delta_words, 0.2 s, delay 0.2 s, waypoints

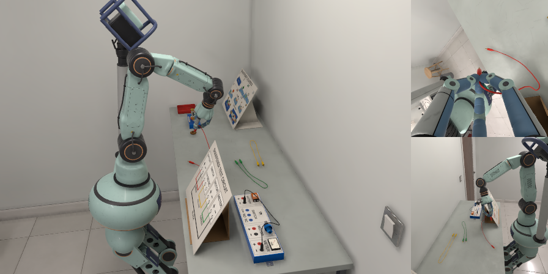R -73 790 1614, -36 87 34, 43 48 -76, 0, tips 0 -8 147, 7 4 147, -7 4 147. Base. Camera 1054, -2 47 88, 100 4 0

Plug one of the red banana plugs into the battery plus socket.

R right 62 up 31 near 66 tipnear 10 cw 9 tipright 1 close 1t500507496i492496495m508496495 B500501500
